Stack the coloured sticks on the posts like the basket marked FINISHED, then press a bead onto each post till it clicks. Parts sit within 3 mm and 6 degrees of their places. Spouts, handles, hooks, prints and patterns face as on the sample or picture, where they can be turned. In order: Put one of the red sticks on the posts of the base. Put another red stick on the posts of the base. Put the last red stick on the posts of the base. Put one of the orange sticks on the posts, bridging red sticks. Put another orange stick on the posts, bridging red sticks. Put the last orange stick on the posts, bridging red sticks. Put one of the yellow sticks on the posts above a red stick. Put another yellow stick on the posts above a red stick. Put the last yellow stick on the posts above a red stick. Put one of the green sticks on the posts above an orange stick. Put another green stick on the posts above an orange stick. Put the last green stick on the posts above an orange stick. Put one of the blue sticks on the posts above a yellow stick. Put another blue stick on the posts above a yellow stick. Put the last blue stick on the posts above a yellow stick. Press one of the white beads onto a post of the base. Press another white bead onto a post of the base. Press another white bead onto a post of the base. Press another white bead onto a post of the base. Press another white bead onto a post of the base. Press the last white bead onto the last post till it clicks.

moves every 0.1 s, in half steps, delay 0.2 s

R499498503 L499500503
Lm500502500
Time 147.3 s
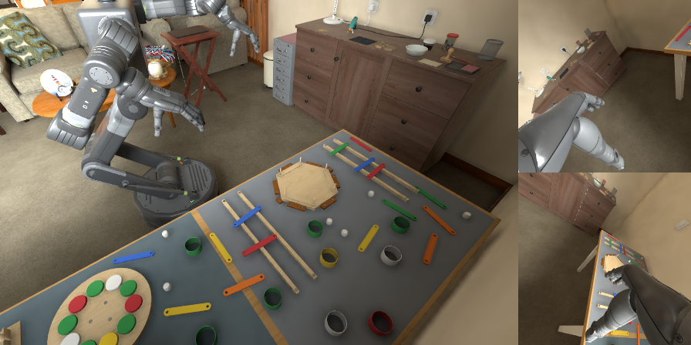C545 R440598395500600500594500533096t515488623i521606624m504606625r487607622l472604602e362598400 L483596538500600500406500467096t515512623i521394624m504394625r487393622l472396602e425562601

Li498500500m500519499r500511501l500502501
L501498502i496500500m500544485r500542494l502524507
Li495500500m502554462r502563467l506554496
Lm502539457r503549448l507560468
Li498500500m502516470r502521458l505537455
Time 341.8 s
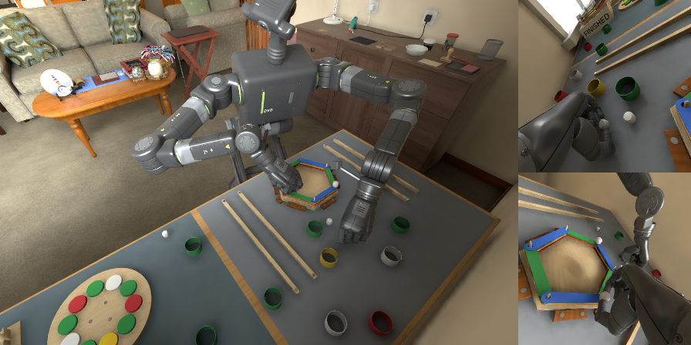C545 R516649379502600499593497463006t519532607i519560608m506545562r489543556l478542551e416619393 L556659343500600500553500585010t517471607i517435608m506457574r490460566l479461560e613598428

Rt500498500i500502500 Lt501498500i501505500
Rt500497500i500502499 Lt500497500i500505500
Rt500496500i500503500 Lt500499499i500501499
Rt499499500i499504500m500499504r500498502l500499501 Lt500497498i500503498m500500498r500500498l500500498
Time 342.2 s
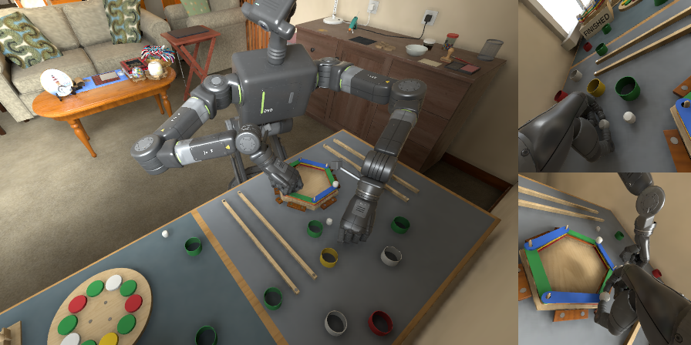C545 R516649379502600499593497463009t519530607i519562608m506545562r489543556l478542551e416619393 L556659343500600500553500585007t517470607i518440608m506457574r490460566l479461560e613598428

Rm500499506r500498506l501498505 Lt501495497i501505497m500500497r500500497
R501490502i499501500m500500506r500500505l500499503 Li501505497m500500497r500500497l501500497
R502482503m500500506r500500503l501499505 Lt500496498i501506497m500500497r500500497
R502476503m500499505r500500502l501499504 Lt499498499i501505498m500500497r500500497l501500498
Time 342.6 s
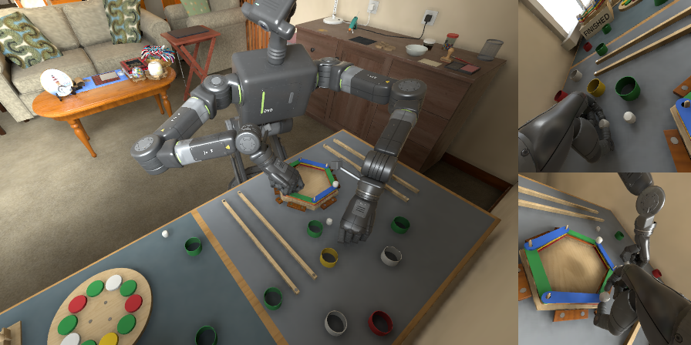C545 R516649379502600499593497463012t518528607i518566608m506544568r490541561l478540555e416618393 L556659343500600500553500585005t518468606i518440608m506456572r490460563l479461557e613598428

R499476503501500502500t500503500i500497500m500499505r500499505l501499504 Lt499499500i501504499m500500497r500500497l500500498
R501480502t500505500i500495500 Lm500500497r500499498
R501488502501500504500i500495500m500500501 Ll500499499
R501496502i501495500 Lr500498499l500499499
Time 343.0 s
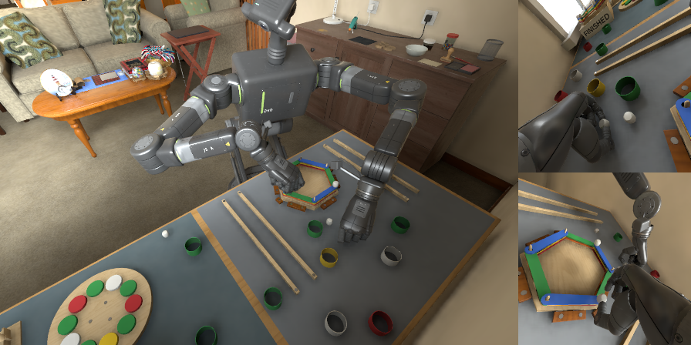C545 R516646379502600499593498463009t518530607i518564608m506543574r490540565l479539559e417617392 L556659343500600500553500585005t518468606i518440608m506456568r490460560l479461555e613598428

Rt500502500i501495500
R500500500i501494500
R501502502t500503499i500495499
R501504502t500503499i500495499
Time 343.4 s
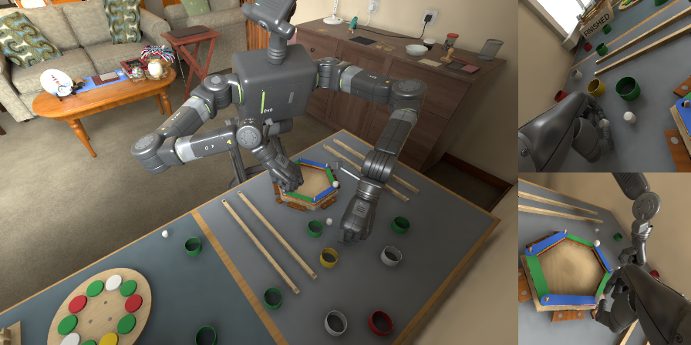C545 R516645379500600499593500463002t518534607i519558608m506543574r490540566l479539560e418616392 L556659343500600500553500585005t518468607i518440608m507456567r490458559l479460554e613598428

R499504503t500503500i500496500
R499506503t500503500
R499510503t500503500
R501514502t500504500
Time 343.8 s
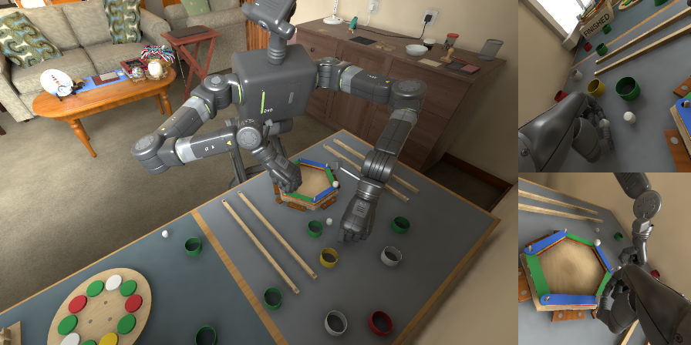C545 R516646379500600499593499463000t518537607i519552608m506543574r490540566l479539560e417617392 L556659343500600500553500585005t518468607i518440608m507456567r490458559l479460554e613598428

R501522502t500504500
R500526500
R498530501t500503501
R498530501
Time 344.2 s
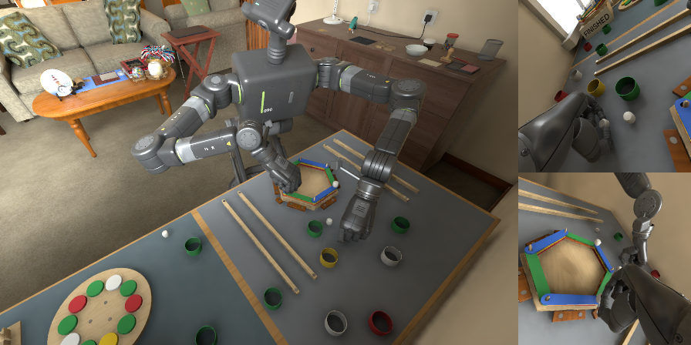C545 R516647379501600498593498463000t517539605i519552607m506543574r490540566l479539560e417617392 L556659344501600500553500585005t518468607i518440609m507456567r490458559l479460554e613598427

Rt500502501 Lt499499499i501505497
hold
hold
Rt500497502i499502502
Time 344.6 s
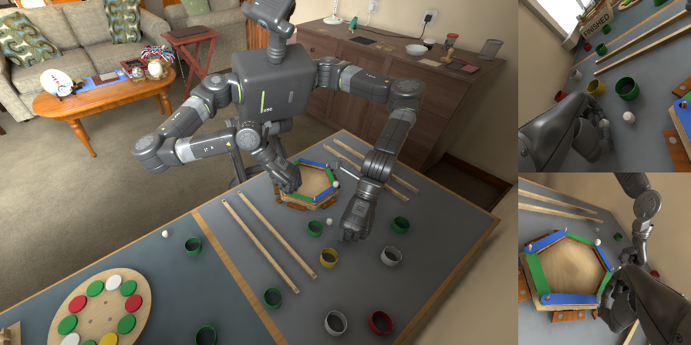C545 R516647379502600498593498463000t517539605i519552606m506543574r490540566l479539560e417618392 L556659344500600500553500585005t518468606i519440608m507456567r490458559l479460554e613598427

Rt500500501i500500501m500500499r500500499l500500499
Rt500502500i500498500m500500497r500500497l500500497
Rt500504501i500497501l501500497 L502498499
Rm500500497r500500497
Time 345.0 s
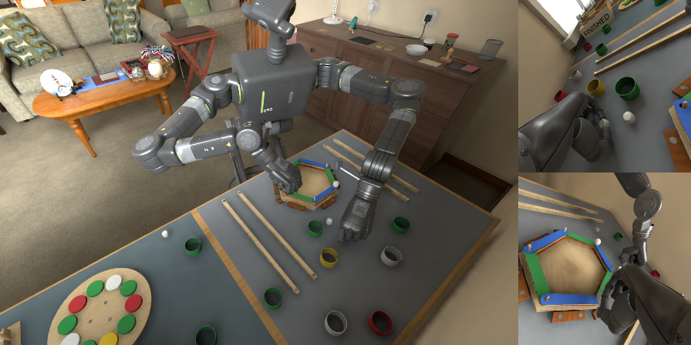C545 R517647378502600498593498463000t518538603i520552604m506543574r490540565l478539559e417618392 L556659344500600500553500585005t518468606i519440608m507456567r490458559l479460554e613598427

Rm500500497r500500497l501501497
Rm500500497
Rm500500497r500500497l500500498
Rm500500497r500501497l500500498
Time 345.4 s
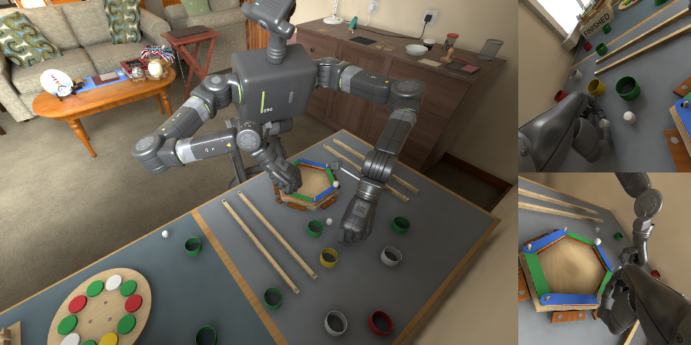C545 R517647378502600498593498463000t518538603i520552604m506544569r490540561l479540555e417618392 L556659343500600500553500585005t518468606i519440608m507456567r490458559l479460554e613598427

R498516504i500500501m500500497l500501498 L500494500
R498502504t501503501m500500497r500501498l500501498 L501488502
R488482501502498503500m500500497r500501498 L501480502
R473460496501494502500m500501498l500501499 L499474503
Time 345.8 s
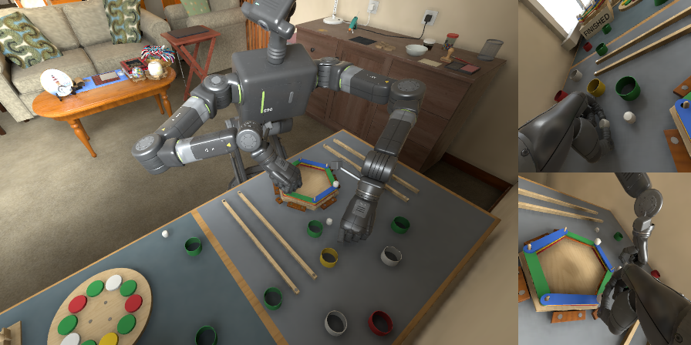C545 R516647378501600499593498463000t517539603i520552604m507544566r490541558l478540553e417618392 L556659343500600500553500585005t518468606i519440608m507456567r490458559l479460554e613598427

R447452485498488501500t500500501i500500501m500501500r500501500 L493468514500504500500
R416466474500482500500t500494503i499507502m500500504r500500503l501499502 L481460529500510500500
R393488465500478500500t499488502i498514502m500498508r500499508l501498506 L467456548500518500500
R383500460500474500500t499487500i498515501m500499508l501497505 L454450564500526500500e514474514
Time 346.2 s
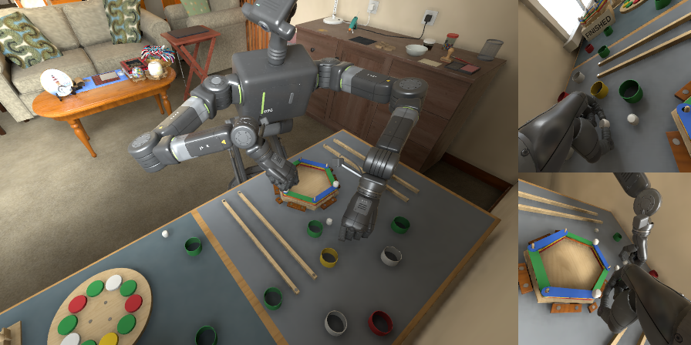C545 R510641376500600499595500468000t518540605i519553606m507545564r490542557l478541552e411614396 L555654344500600500554500584005t518468606i519440608m507456567r490458559l479460554e614595429

R383506460500472500500t499490500m500500506l500499505e435486562 L445450580500530500500e515472516
R385506461501472502500r500500502 L442452586500532500500e513474516
R385506461498474501500r500500502 L446462581500532500500t499498499i500505497m500499499e510486512
R386508462498474501500m500500501 L454476571501528502500t500497499i501506497m500499498r499500499l500499499e503490505
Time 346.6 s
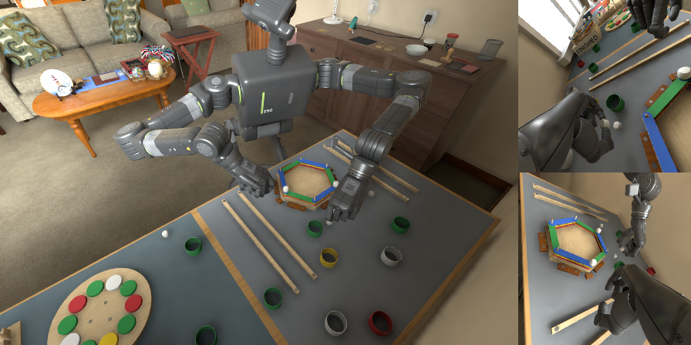C545 R488641369500600500599499484015t517526606i517569608m507543573r490541565l479539558e397612409 L546645357501600499567500574005t517468606i519440608m507456567r490458559l479460554e617590432

R385510461498474501500 L468494550503520501500m500499498r499499498l500499498e500500500
R387510460501474502500 L483504525t500499499i501505498
R387512460501474502500 L496510508i500504498l501500500
R385514461501474502500 Lm500501501r500501501
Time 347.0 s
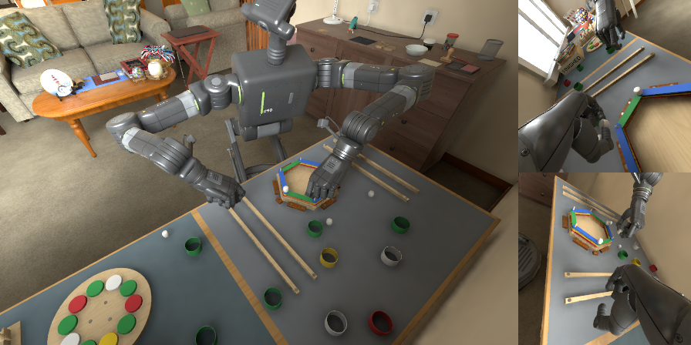C545 R465643361501600499600499501017t517525606i517569608m507543574r490541566l479539559e392610415 L538641368501600499579500562005t517468607i519440608m506455565r490458558l478459552e617588433

R388512461498474501500 L501502502l500501501
R389512463498474501500 Lm500500502
R399514466499476503500
R415514472499480503500
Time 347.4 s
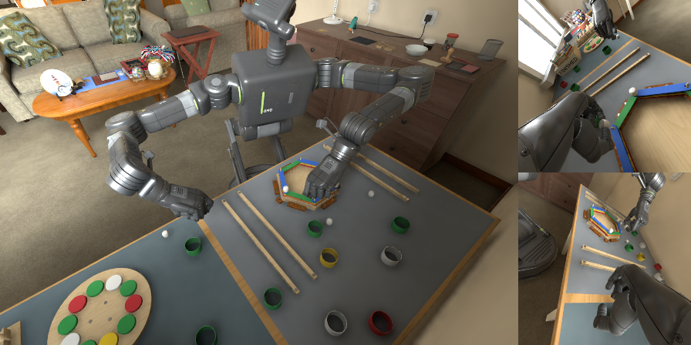C545 R443646353501600499598499518017t517525606i517570608m507543574r490541566l479539559e392611415 L538642369501600500579500562005t517468606i518440608m507456566r490458558l478459553e617589433

R439514480499484503500
R463510488499490503500
R482506495
R494502499499498503500
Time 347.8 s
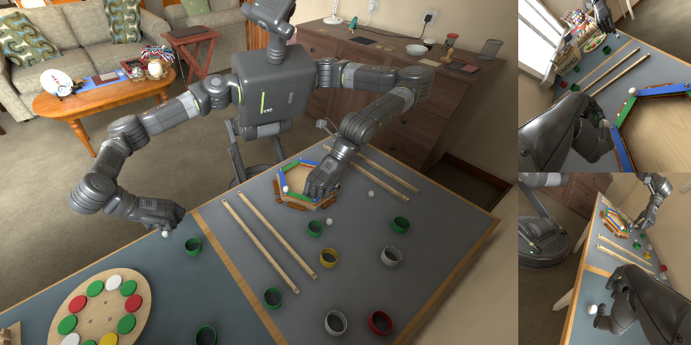C545 R428649348501600500595499530017t517525606i517570608m507543574r490541566l479539559e395612411 L538642369501600500579500562005t517468606i518440608m507455567r490459558l478460553e618589433

hold
hold
hold
hold
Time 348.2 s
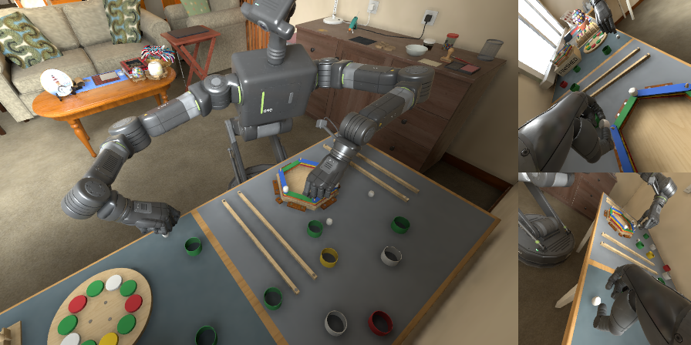C545 R426650347500600500595500531017t517525606i517570608m507543574r490541566l479539559e395613411 L538642369501600500579500562005t517468606i518440608m507455567r490459558l478460553e618589433

hold
hold
L501500504
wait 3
R500512500 L501506502498500504500
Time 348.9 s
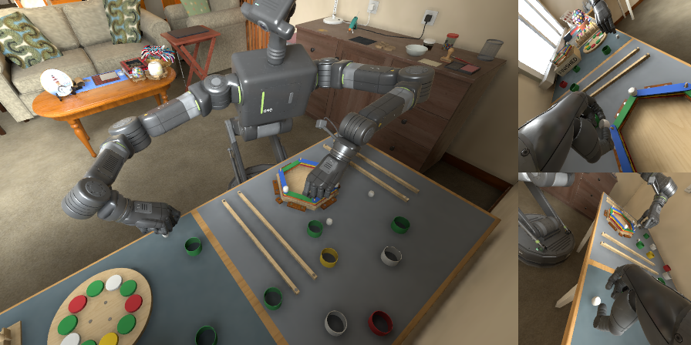C545 R426650347500600499595500531017t517525606i517570608m507543574r490541566l479539559e395613411 L538643369501600500579500562005t517468606i518440608m507455567r490459558l478460553e618589433

R502528499 L504516502494500506500
R502538499 L504522502
R501534502 L504520502
R501528502 L499516503
R499522503 L499516503
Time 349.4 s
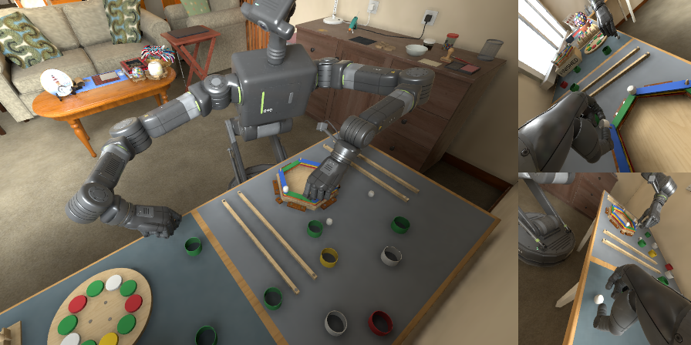C545 R426655347500600500595500531017t517525606i517570608m507543574r490541566l479539559e396614411 L538646369498600498579503562005t517468606i518440608m507455567r490459558l478460553e619592433

hold
R501502502
hold
hold
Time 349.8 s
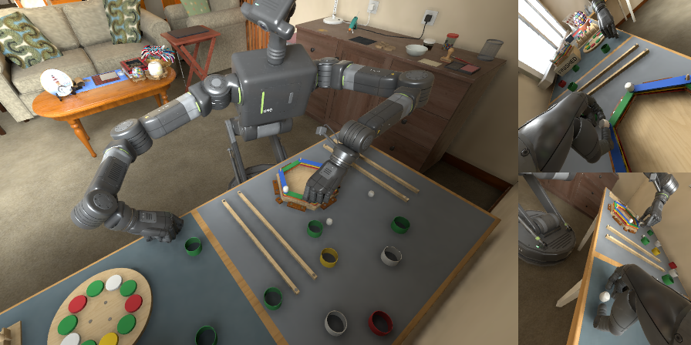C545 R426659347500600500595500531017t517525606i517570608m507543574r490541566l479539559e396615411 L538649369498600498579503562005t517468606i518440608m507455567r490459558l478460553e619593433

hold
Rt500505500i500495500 L501502502
L501506502i501503498r500500501l501500501
Rt501504500i501495500 Lt500499500i500501500r500500501l500500501
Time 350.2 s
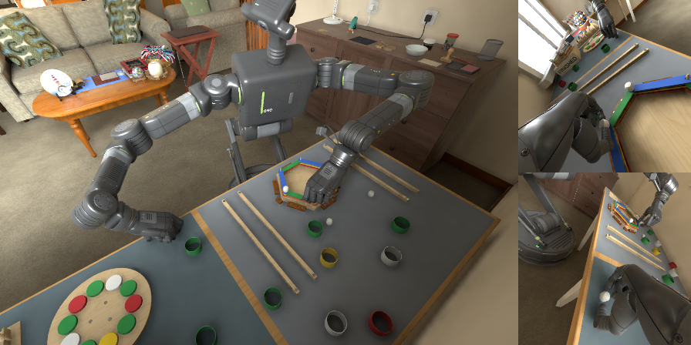C545 R426659346500600499595500531017t517525606i517569608m507543574r490541566l479539559e396615411 L538649369498600498579503562005t517468606i518440608m507455567r490459558l478460553e619593433

Ri501495500 Lt500501500i500499500r500500499l500500499
Rt500501500i500495500 Lt500502500r500500499l500500499
Rt500502500i500495500 Lt500503500i500498499
Rt500503500i500498500 Li500498500
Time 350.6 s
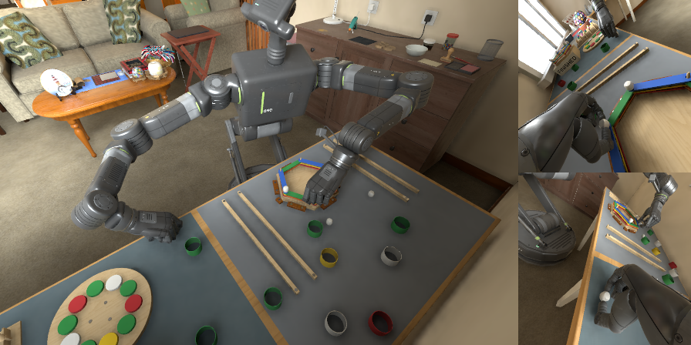C545 R426659346500600500595500531008t518530606i518562608m507543574r490541566l479539559e396615411 L538650369498600498579503562007t517469607i518439608m507455567r490459559l478460553e619594433

Rt500501499i500499499r500500499 Lt500503500i500497500
Rt501503498i501497498m500500497r500500497l500501498 Lt500501500i499497500m500501503r500501503l500500502
Rt501504497i501494497l501500497 Lm500501505r500502503
Rm500500497r500500497l501501497 L501490502m500501505r500502503l501502503
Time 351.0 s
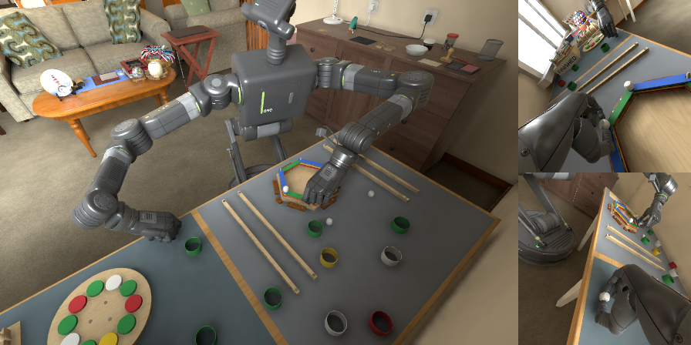C545 R426659346500600500595500531007t517531606i518561608m507543574r490541566l479539559e396615411 L538650369498600498579503562011t517472607i518436608m507455567r490459558l478460553e619594433

Rt500505498i501493497m500500497r500500497l501501498 L501482502m500500504r500500502l501502503
Rm500500497r500500497l500500498 L501474502502500499500r500500502l501501503
Rm500500497r500500497l500500498 L501476504t500497500i500503500m500500502r500499504l501499503
Rm500500497r500500497l500500498 L501482504t500495500i500505500
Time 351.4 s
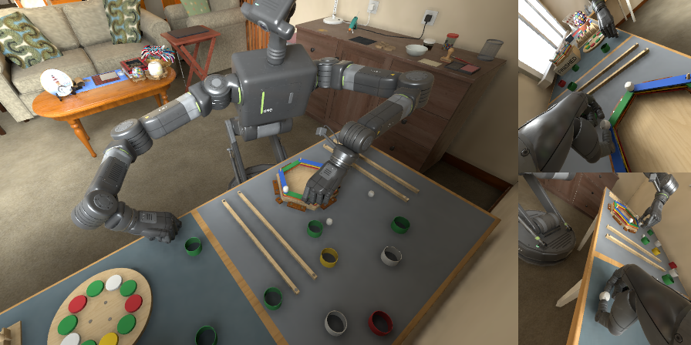C545 R426659346500600500595500531005t518532606i518560608m507543570r490541562l479540556e396615411 L538648369498600498579503562011t517472607i517435608m507457573r490460562l478462557e619593433

L499488503502500499500
Rm500500497r500501497l500501498 L501494502t500497500i501505500
L501498502i501505500
L502502503t500498500i501505500
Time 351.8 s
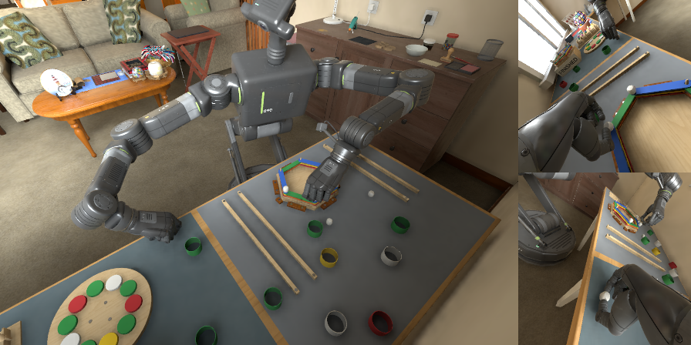C545 R426659346500600500595500531005t518532606i518560608m507543566r490540559l479540553e396615411 L538645369499600499579501562005t517468607i518439608m507457574r490460566l479461559e618591433

Rm500501498r499501499l500501499 L502504503t500497500i500505500
L501504502t500497500i500505500
L501504502t500497500i500505500
L501506502t500497499
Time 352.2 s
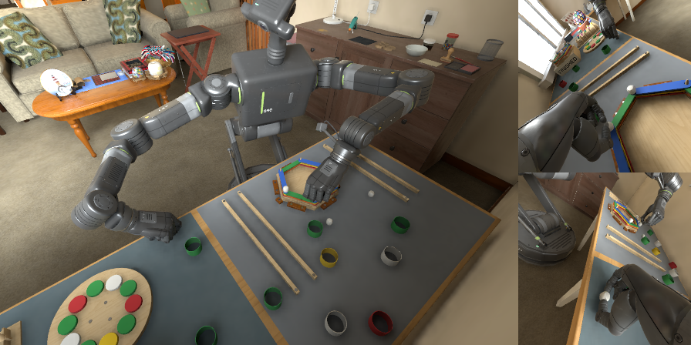C545 R426659346500600500595500531005t518532606i518560608m507544563r490542556l478542551e396615411 L538646369499600499579501562000t517465607i519445608m507457574r490460566l479461559e618592433

L502510503t500497500
L502516503t500496500e495500496
L501522502501500497500e494502494
L501528502t500496500e497508495
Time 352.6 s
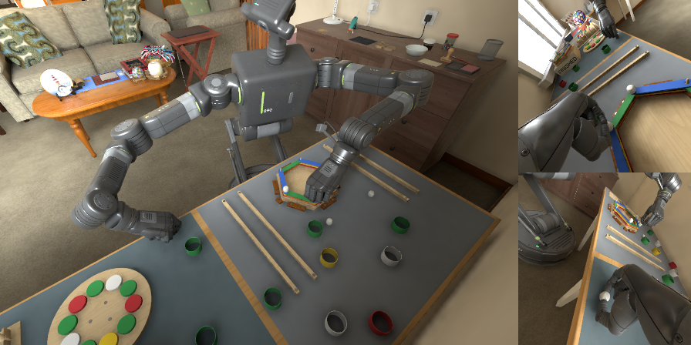C545 R426659347500600499595500531005t518532606i518560608m507544563r490542556l478542551e396615411 L538646369499600499579502562000t517462606i519449607m507457574r490460566l479461559e618592433

Re499496498 L501532502e496516493
L501532502e496514493
Lt501497501
Lt501498501
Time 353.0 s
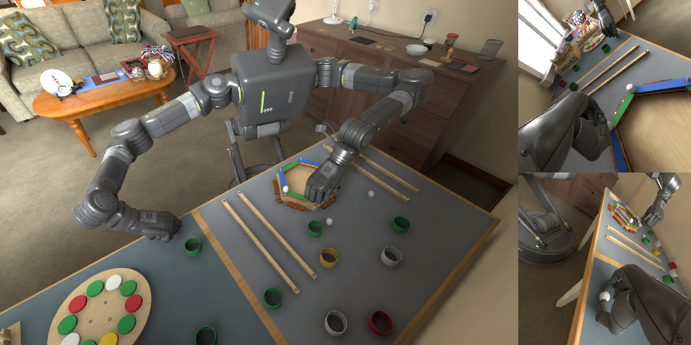C545 R426659347500600499595500531005t518532606i518560608m507544563r490542556l478542551e396615410 L538647369499600498579502562000t517462605i519449606m507457574r490460566l479461559e618592432

hold
L502530503t500502502i499498502
Lt501499501i500500501m500500499r500500499
Lt500497500i500502500m500500497r500500497l500500498
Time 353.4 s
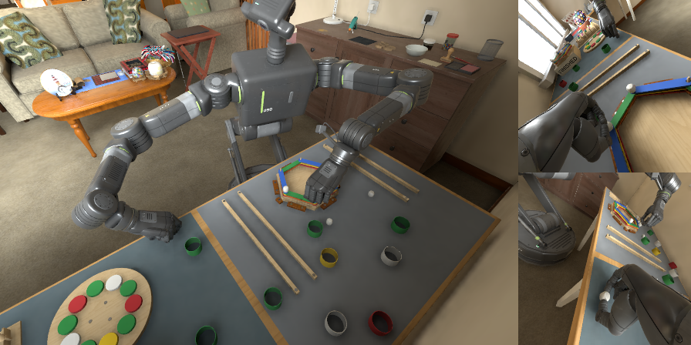C545 R426659347500600499595500531005t518532606i518560608m507544563r490542556l478542551e396615410 L538647369499600498579502562000t517463604i520450606m507457574r490460566l479461559e618592432

R502496499 Lt501495500i501503500
Lm500500497r500500497l501500497
Lm500500497r500500497
Lm500500497l501500498
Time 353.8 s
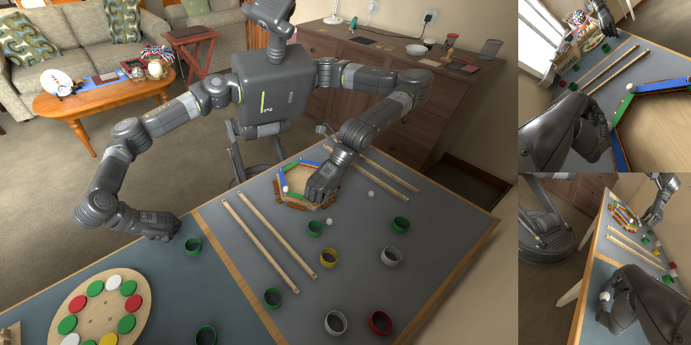C545 R426659346500600499595500531005t518532606i518560608m507544563r490542556l478542551e396615410 L538647368499600498579502562000t518462602i521450604m507457571r490460563l479461557e618592432

Lm500500497r500500497l500500498
hold
R501492502 L502518506
R501486502 L502504506t500498502i499499503m500500502r500500502l500500502
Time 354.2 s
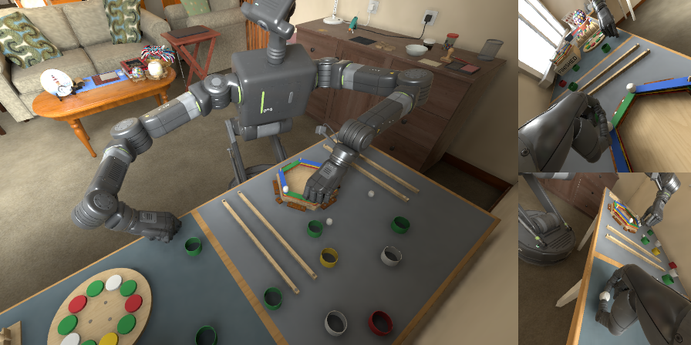C545 R426659346500600499595500531005t518532606i518560608m507544563r490542556l478542551e396614410 L538647368499600498579502562000t518462602i521450604m507457568r490460560l479460555e618592432

R501480502 L508486509502504499500t500500503i499495504m500500506r500501503
R505476504 L521462510502508499500t500501503i499493504m500500506r500500506l500500504
R516474513 L545454514500518500500t500507502i499489502r500499504
R536474526500496500500 L571468517498528501500t500511502i498487500r500499503
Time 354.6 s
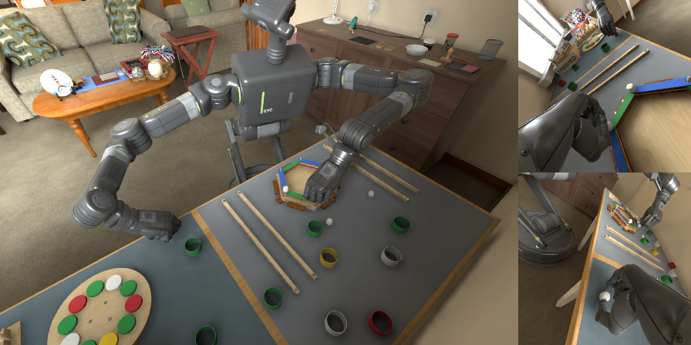C545 R426656346500600500595500531005t518532606i518560608m507544563r490542556l478542551e396614411 L539645369500600500580500560000t518462605i520446608m507457573r490461563l479461557e619591433

R558476541502494499500 L594494522500538500500t499511500i497488499l500500501e544532538
R582474551502490499500 L603508521500542500500t500508500e541536537
R592474559500490500500 L603512521500542500500t500504500i499497500e534534533
R600476564499488498500 L601516522500542500500e529534529
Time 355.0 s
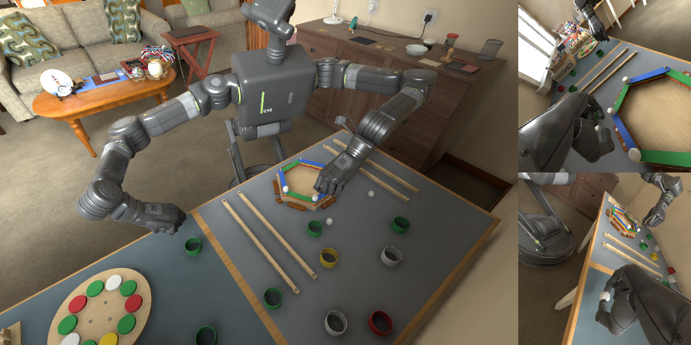C545 R434652351500600500594500534005t518532606i518560608m507544563r490542556l478542551e393613413 L552641372500600499590500544013t517473606i517432607m507457574r490460566l479461559e627596440

R601478565499490498500 L599518523500542500500e521530524
R601480565502488499500 L599522523500542500500e516526521
R601480565502488499500 L590522520500538500500
R601482565502488499500 L576524517502532499500
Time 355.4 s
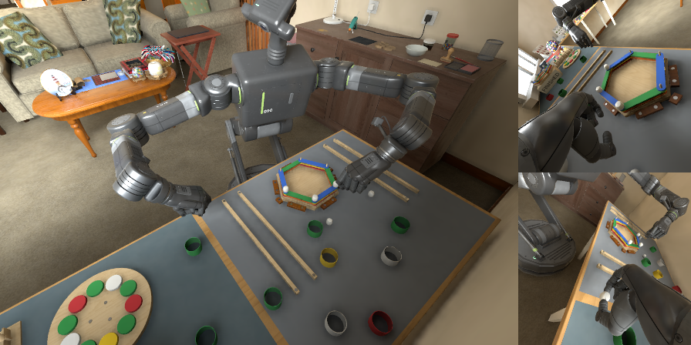C545 R455647365500600499591501542005t518532606i518560608m507544563r490542556l478542551e393612414 L574645376499600499599501515017t517475607i517431607m507457574r490460566l478461559e632601446

R602480564500490500500 L555520511502524499500
R602480564500490500500 L536516507501516497500
R603482566499488498500e538508456 L518510505
R601484565501488497500e544506454
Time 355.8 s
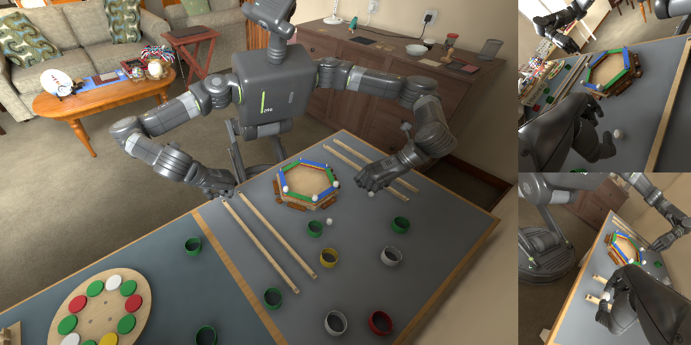C545 R472645375499600500588501548005t518532606i518560608m507544563r490542556l478542551e397614409 L585649379499600500600501499017t517475607i517431607m507457574r490460566l478461559e633605448

R599486566502488499500e552508449 L501500502500500500500
R601484565502490499500e565510445
R601488565500490500500e572512443 L499500503
R600486564499490498500e582508443
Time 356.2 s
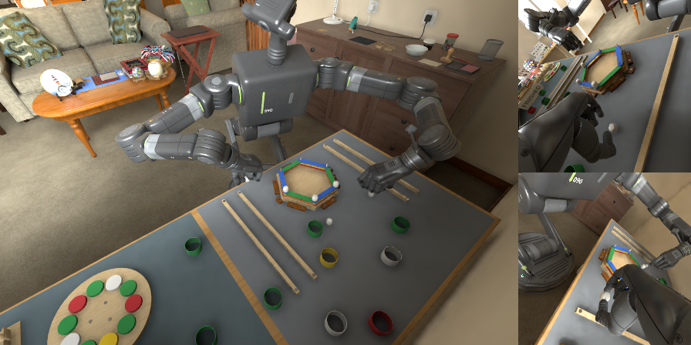C545 R494642389500600500583500555005t518532606i518560608m507544563r490542556l478542551e407615399 L586650379500600500600500496017t517475607i517431607m507457574r490460566l478461559e633605448

R590492560500490500500e580506450
R575496549502490499500e570504461
R552504535
R527512518
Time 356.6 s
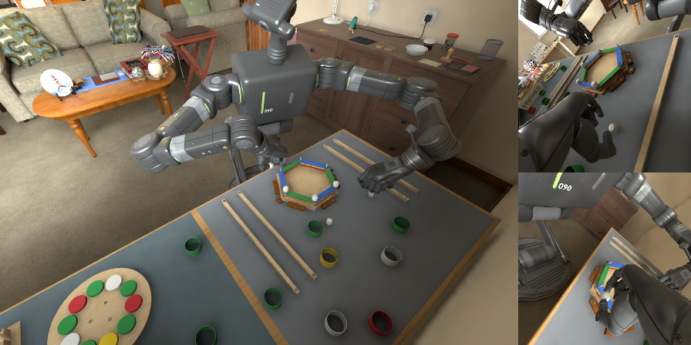C545 R510640399499600500580501560005t518532606i518560608m507544563r490542556l478542551e422616389 L586650379500600500600500496017t517475607i517431607m507457574r490460566l478461559e633605448

R507512507499500498500
hold
hold
hold
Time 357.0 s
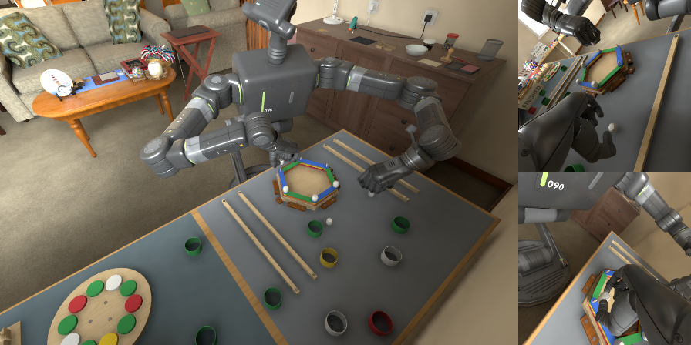C545 R515642402500600500579500561005t518532606i518560608m507544563r490542556l478542551e425617388 L586650379500600500600500497017t517475607i517431607m507457574r490460566l478461559e633605448

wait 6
R498500504 L498498501
hold
hold
hold
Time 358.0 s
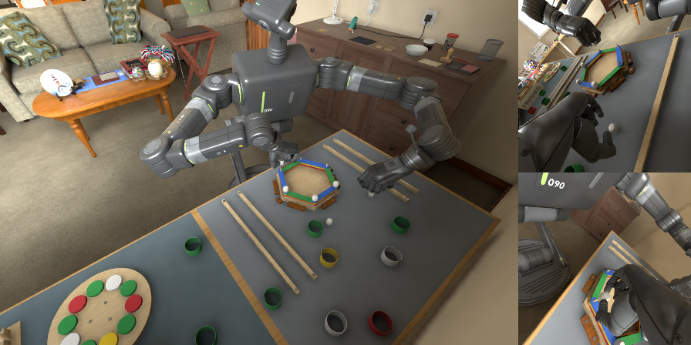C545 R515642402500600500579500562005t518532606i518560608m507544563r490542556l478542551e424618388 L586650379500600500600500496017t517475607i517431607m507457574r490460566l478461559e633605448

R498510501 L498512501
R498520501501500502500 L499528503
R498524501 L499538503
R500520500 L501534502
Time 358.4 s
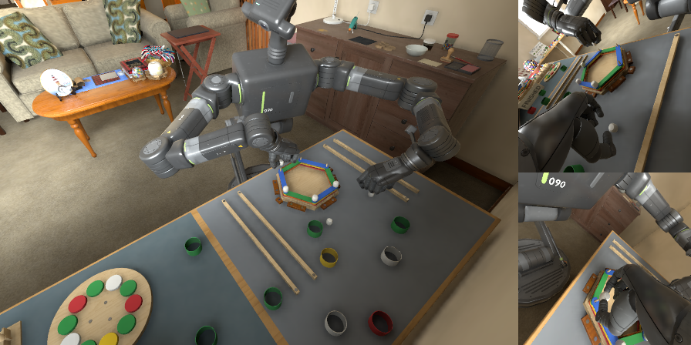C545 R514644402500600500579500562005t518532606i518560608m507544563r490542556l478542551e424619389 L586652379500600500600500496017t517475607i517431607m507457574r490460566l478461559e633606448

R501516502 L498526501
R499514503 L498520501e498504497
R499508503 L498512501
hold
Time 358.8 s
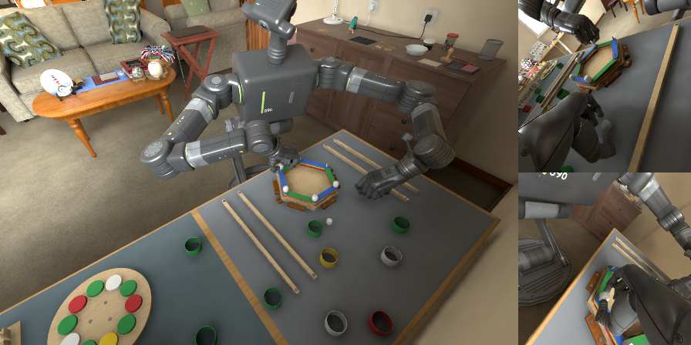C545 R515648402500600500579500561005t517532606i518560608m507544563r490542556l478542551e424620389 L586658379500600500600500496017t517475607i517431607m507457574r490460566l478461559e633609448

hold
hold
hold
R498502501 Lt500495500i500505500
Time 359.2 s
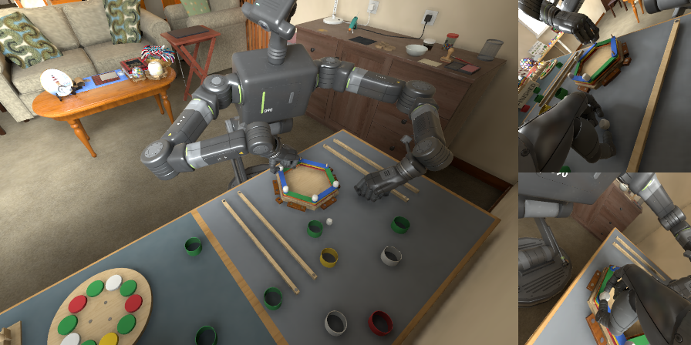C545 R515649402500600500579500562005t517532606i518560608m507544563r490542556l478542551e424621389 L586659379500600500600500497017t517475607i517431607m507457574r490460566l478461559e633608448

R498506501t501503499i501494498r500501499
Rt500501499i500498499r500501500 Li500505500
Rt500499500i500501500r500499500 Lt500498500i500505500
Rt500498500r500499500 Li501505500
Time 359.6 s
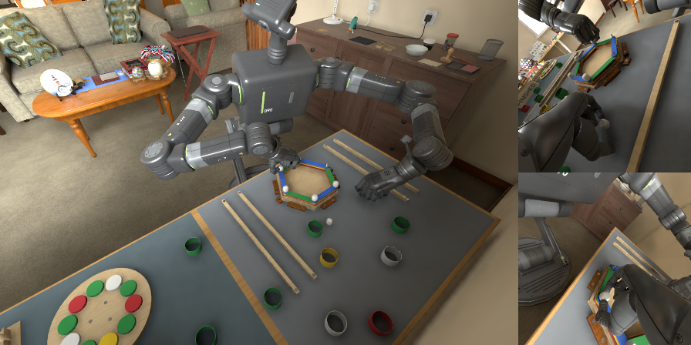C545 R514650402500600500579500562005t518532606i518561608m507544563r490543556l478542551e424621389 L586659379500600500600500497009t517471607i518436608m507457574r490460566l478461559e633608448

Rt500497500i500502499 Lt500498500i500505500
Rt500497500i500502499 Lt500499500i500501500
Ri500503500 Lt500499499i500501499
Rm500499504r500499502l501498502 Lt501497498i501504498m500500497r500500497l500500498
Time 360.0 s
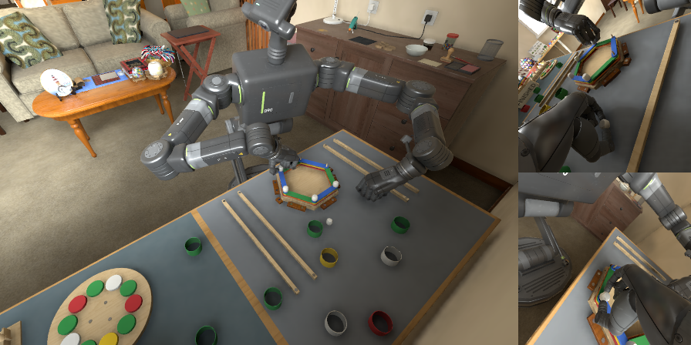C545 R514650402500600500579500562010t518529606i518563607m507544563r490542556l478542551e424621389 L586659379500600500600500497007t517470607i518439608m507457574r490460566l478461559e633608448

Rm500499506r500499506l501498503 Lt501495497i501506497l501500497
R501490502m500500506r500500505l500498506 Lm500500497r500500497
R501482502m500500506r500500503 Lt500494498i501507497m500500497r500500497l501499498
R499476503m500500505r500500502l500500504 Lt500495498m500500497r500500497l500500498
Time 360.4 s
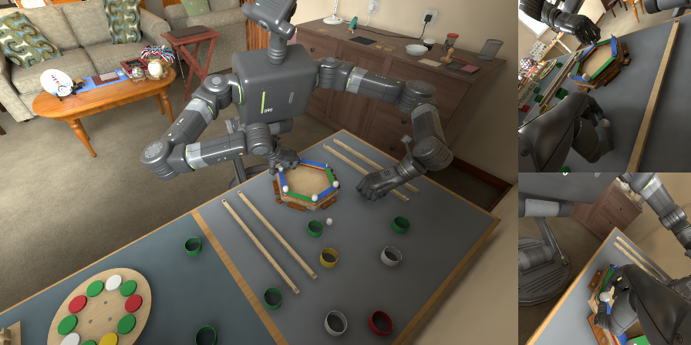C545 R514649402500600500579500562011t518528606i518565608m507543568r490541561l479540555e424621389 L586659379500600500600500497005t518468606i518440607m507457571r490460563l479461556e633608448

R498476501t500503500i500497500m499500504r500499504l501500503 Lm500500497r500500497l500500498
R498482501t500505500i500495500 Lm500500497r500500497l500500498
R498488501i500495500m500500501r500500503
R499496503t500503500i500495500 Lm500500497r500499498l500499498
